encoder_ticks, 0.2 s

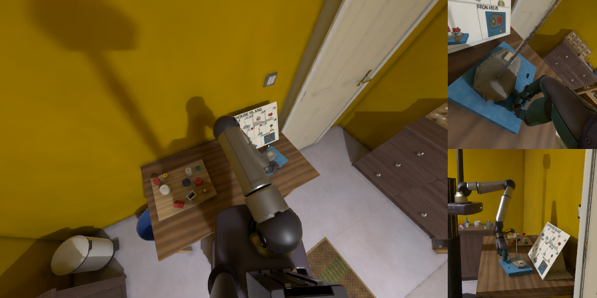R joints -21 84 -34 110 7 -23 69, 446 -164 845, 0 0 -100, 56 -83 0, 6, tips 15 35 124, 23 56 126, 6 58 125, -10 43 56, -22 42 51. Torso joints 884. Base. Camera 14 151 1758, 56 -3 -83, -5 -100 0
1813,3001,1666,3296,2123,1787,2837,6,15,35,124,23,56,126,6,58,125,-10,43,56,-22,42,51,884,0,0,2048

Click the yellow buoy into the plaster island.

1814,2992,1664,3304,2119,1787,2835,0,17,51,119,23,50,124,6,51,122,-10,43,56,-21,42,51,884,0,0,2048
